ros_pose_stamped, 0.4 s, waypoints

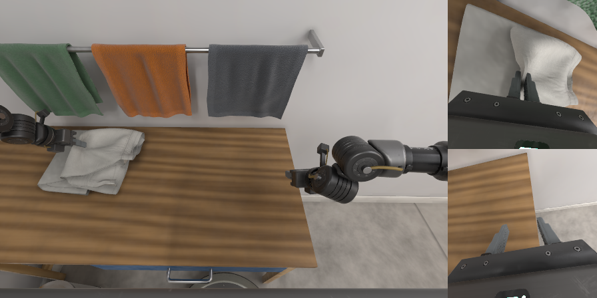R 482 -250 929, 62 4 -79, 7 -100 0, 60. L 623 554 907, 44 -19 -88, -1 -98 21, 8. Base. Head 0 52. Camera 125 0 1521, 61 0 -79, 0 -100 0
right_pose: {position: {x: 0.4815, y: -0.2497, z: 0.9292}, orientation: {x: -0.945, y: -0.033, z: -0.326, w: 0.009}}
right_gripper: {position: 0.0598}
left_pose: {position: {x: 0.6232, y: 0.5541, z: 0.9074}, orientation: {x: 0.969, y: 0.019, z: 0.225, w: 0.102}}
left_gripper: {position: 0.0081}
base: {forward: 0.0000, left: 0.0000, turn_left: 0.000}
head: {pan: 0.001, tilt: 0.909}

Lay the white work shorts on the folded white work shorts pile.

right_pose: {position: {x: 0.4813, y: -0.2497, z: 0.9293}, orientation: {x: -0.945, y: -0.033, z: -0.326, w: 0.009}}
left_pose: {position: {x: 0.6222, y: 0.5928, z: 0.8810}, orientation: {x: 0.972, y: 0.022, z: 0.214, w: 0.100}}
left_gripper: {position: 0.0042}
